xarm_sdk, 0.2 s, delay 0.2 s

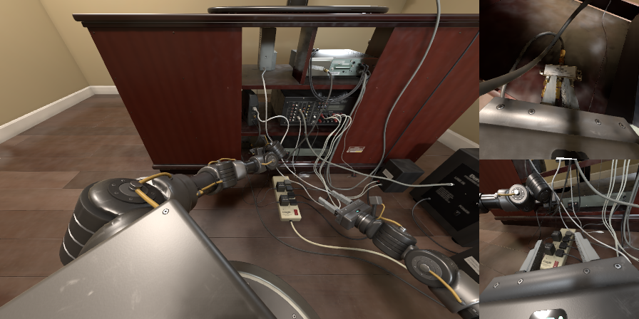R 614 73 97, 32 92 -24, 94 -33 0, 60. L 712 507 23, 29 74 -61, 90 -42 -8, 12. Head 45 41. Camera 110 59 617, 53 53 -66, 70 -71 0
right.set_servo_cartesian([613.5, 73.1, 96.5, 179.4, -76.0, 71.4])
right.set_gripper_position(461)
left.set_servo_cartesian([712.2, 506.8, 23.2, -172.2, -51.8, 58.7])
left.set_gripper_position(94)
head.move(44.7, 41.3)

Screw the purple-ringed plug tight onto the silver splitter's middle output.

right.set_servo_cartesian([613.5, 73.2, 96.6, 179.4, -76.0, 71.3])
left.set_servo_cartesian([710.3, 503.6, 24.9, -173.0, -51.7, 59.4])
left.set_gripper_position(90)
head.move(44.8, 41.3)
